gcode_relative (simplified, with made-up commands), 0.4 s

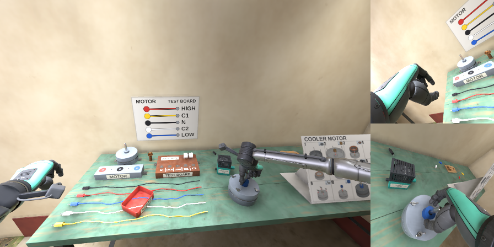R 581 -327 912, 0 0 -100, 65 -76 0, 44, tips 15 17 124, 23 76 125, 7 76 125, -10 40 66, -22 39 59. L 516 378 1030, 55 14 -82, -79 -21 -57, 9, tips 15 -29 125, 15 -63 125, 6 -44 74, -10 -40 66, -21 -39 60. Base. Camera 136 -9 1369, 93 -9 -37, -9 -100 1

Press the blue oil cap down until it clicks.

T1 G91 G1 X-2.2 Y-1.0 Z46.0 A-0.6 B-0.9 C0.0 S43.9
T2 G91 G1 X0.0 Y0.0 Z0.0 A0.0 B0.0 C0.0 S9.4
